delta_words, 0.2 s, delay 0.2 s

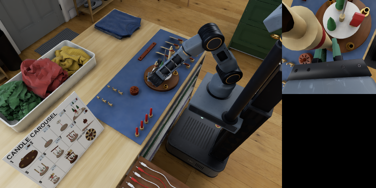R 94 949 835, 4 70 71, 100 0 -5, 19. Base. Camera 1083, 0 81 59, 100 0 0

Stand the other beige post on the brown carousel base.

R down 12 away 2 tipaway 0 close 19 B500500500
